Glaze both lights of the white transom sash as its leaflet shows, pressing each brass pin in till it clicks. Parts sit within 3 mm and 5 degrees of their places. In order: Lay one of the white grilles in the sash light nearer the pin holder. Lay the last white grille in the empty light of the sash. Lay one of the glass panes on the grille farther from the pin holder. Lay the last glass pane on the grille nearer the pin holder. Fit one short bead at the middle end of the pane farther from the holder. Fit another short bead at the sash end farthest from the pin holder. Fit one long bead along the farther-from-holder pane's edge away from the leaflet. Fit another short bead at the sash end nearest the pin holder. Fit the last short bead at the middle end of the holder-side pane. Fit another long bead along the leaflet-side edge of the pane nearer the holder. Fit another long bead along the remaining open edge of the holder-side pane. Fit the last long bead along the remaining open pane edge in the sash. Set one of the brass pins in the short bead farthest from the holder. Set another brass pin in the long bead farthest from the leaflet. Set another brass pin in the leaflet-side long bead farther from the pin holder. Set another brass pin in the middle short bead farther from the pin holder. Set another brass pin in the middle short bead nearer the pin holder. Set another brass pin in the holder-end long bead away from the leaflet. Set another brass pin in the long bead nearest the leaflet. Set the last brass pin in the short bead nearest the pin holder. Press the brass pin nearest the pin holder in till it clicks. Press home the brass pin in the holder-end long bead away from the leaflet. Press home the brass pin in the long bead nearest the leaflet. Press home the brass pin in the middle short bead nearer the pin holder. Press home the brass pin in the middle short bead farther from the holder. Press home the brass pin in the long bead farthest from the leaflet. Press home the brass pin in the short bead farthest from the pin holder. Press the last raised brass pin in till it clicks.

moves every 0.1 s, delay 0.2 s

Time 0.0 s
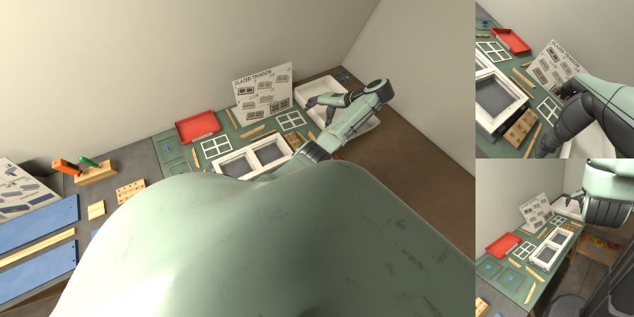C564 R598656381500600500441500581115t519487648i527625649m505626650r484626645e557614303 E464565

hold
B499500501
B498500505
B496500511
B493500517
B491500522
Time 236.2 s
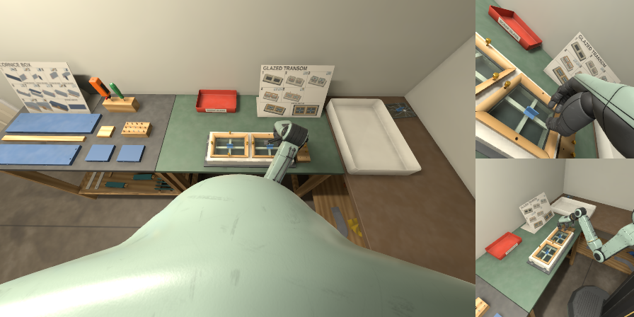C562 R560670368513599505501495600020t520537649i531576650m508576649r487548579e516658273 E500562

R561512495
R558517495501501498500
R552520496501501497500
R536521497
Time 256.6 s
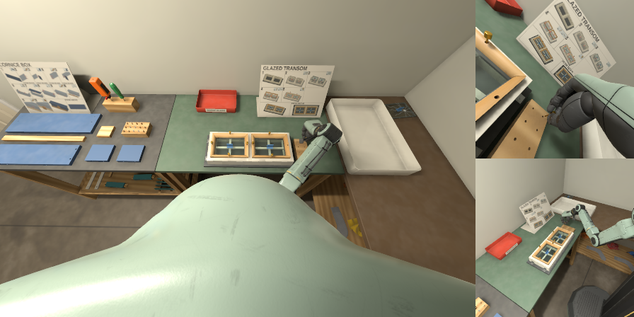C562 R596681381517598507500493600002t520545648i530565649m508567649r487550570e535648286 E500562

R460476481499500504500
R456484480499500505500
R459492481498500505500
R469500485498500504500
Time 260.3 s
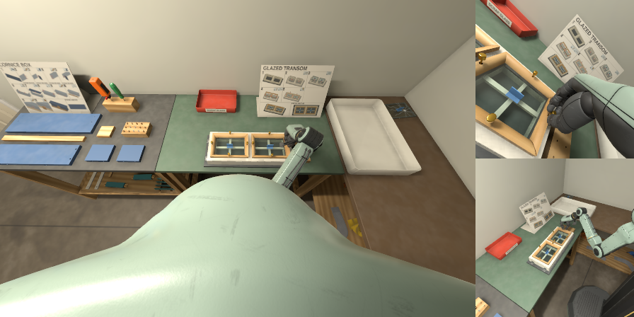C562 R569679370510599503501497600006t519543648i531566649m508571650r487551569e520657275 E500562

R500482500t501500500i500503500m500499500r500498504
R500482500t500499500r500498507
R500489500r500498508
Rt500499500i500502501m501500500r500499506
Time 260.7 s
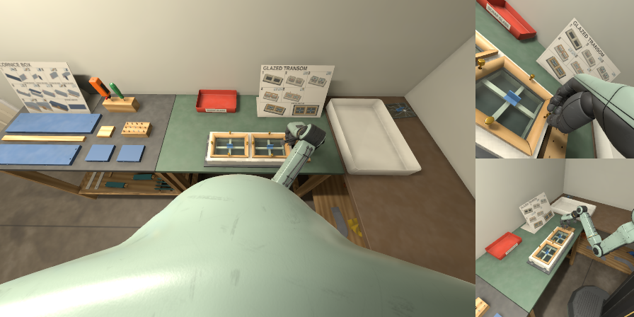C562 R569672370510599503501496600007t519543648i531569649m508570650r487550572e522656277 E500562

Rr500499504
Rm500501500
Ri500501500
Rt517505500i502516502m500507503r500500502
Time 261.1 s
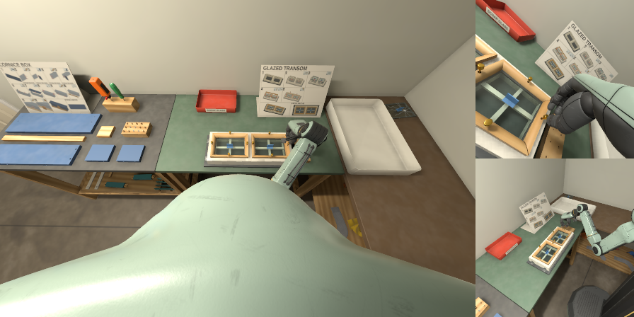C562 R569671370510599503501497600009t519542648i531571650m508570650r487548579e522656278 E500562

Rt545524490i504551499m501526507r500499518
Rt557544473i504579482m500568501r496530556
Rt542559455i502577467m498594478r492590556
Rt506561448i499546472m497581465r492616521
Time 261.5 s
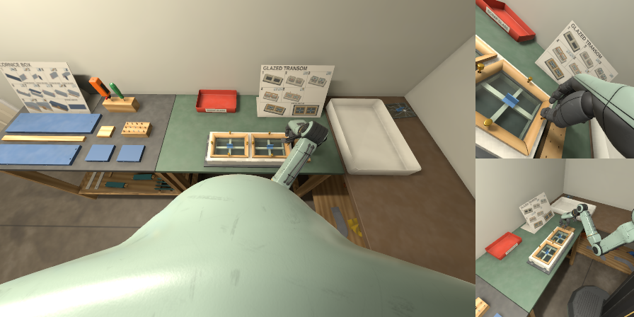C562 R569671370510599503501497600029t564563640i535621649m509602657r486549604e523656278 E500562

Rt491540465r495595480
Rt491517485i499507494m499510491r499534483
Rt497499502i496492508m499489509r500506494
Rt498483513i489456529m498443527r501471517
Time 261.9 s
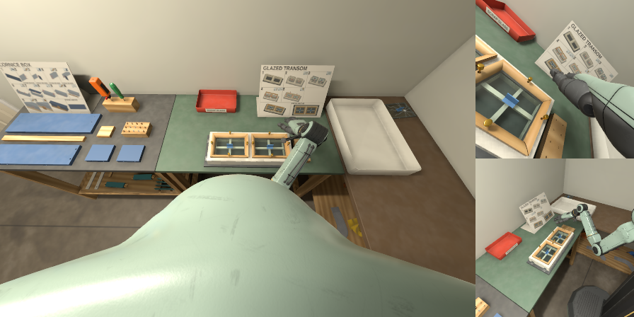C562 R569671370510599503501497600034t574622589i534668620m506681624r478669623e523656278 E500562

Rt487466516i489416533m500393504r505415512
Rt473453509i495408515m502391458r508389471
Rt461451495i499438501m503434442r507417444
Rt471466491m502481459r504468450
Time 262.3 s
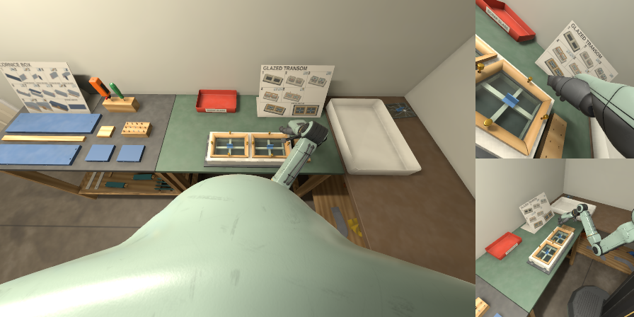C562 R569671370510599503501497600000t559591606i522590654m506572632r483579635e522656278 E500562

Rt482480493i499495499
Rt495495496i500496499m500500496r500499492
R500499500t498498499i500498499r500501494
R501495500499500502500t498497499i501494498m500500499
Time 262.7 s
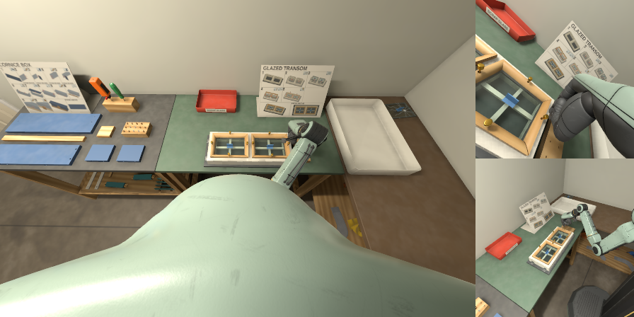C562 R569671370510599503501497600000t529556597i522563651m508553591r487547584e522656278 E500562

R503492501498500505500
R505498501498500507500i501495499
R504506501498500507500
R502506500i500500501
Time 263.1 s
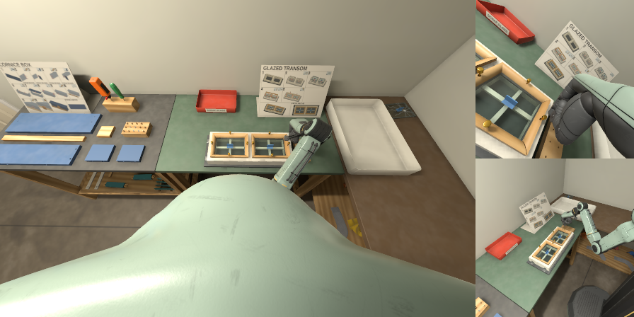C562 R570669370504600501501499600000t527553596i523557649m508553590r487549580e526654281 E500562

hold
R500500500500500500500
hold
hold
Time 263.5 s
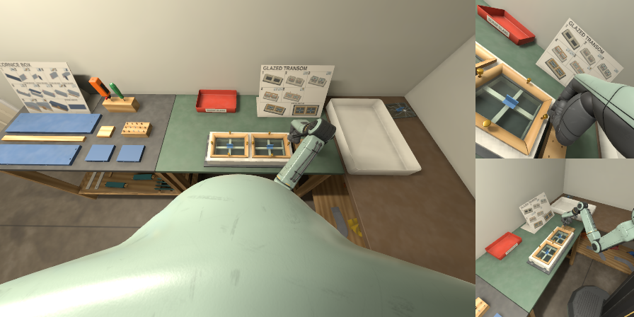C562 R571671370500600500501500600000t527552597i523557649m508553590r487548580e527653281 E500562

R500503500
R500507500
R499508500
R499508500
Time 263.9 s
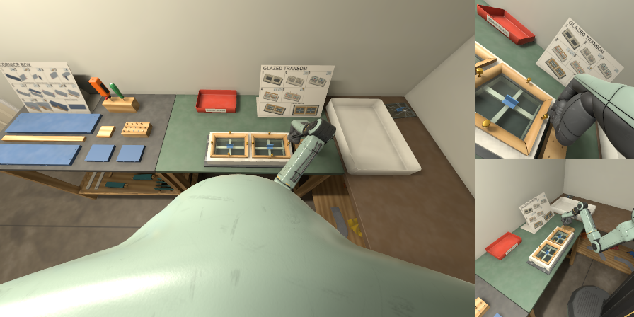C562 R571672370500600500501500600000t527552597i523557649m508553590r487548580e527654281 E500562

R500508500
R500509500
R500509500
R500510499
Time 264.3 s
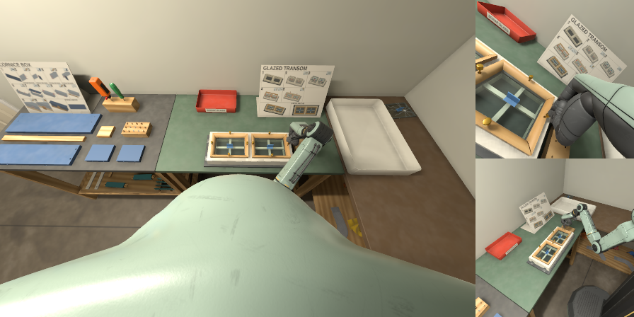C562 R571676370500600500501500600000t527552597i524556648m508553590r487549580e526654280 E500562

R500514499
R501515500i499503501
R501512500
Ri499504501
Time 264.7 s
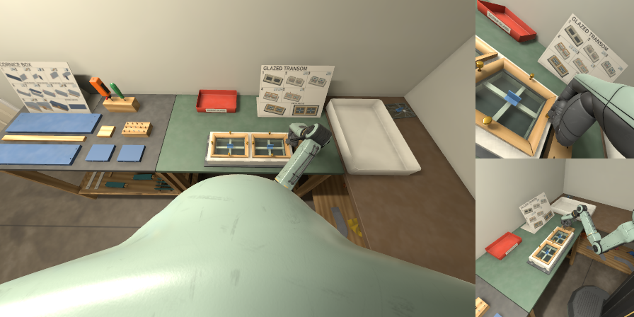C562 R571679371500600501501499600000t527552597i524555648m508553590r487549580e525655279 E500562

hold
Ri499505502
R501504499
R501496499i499506502
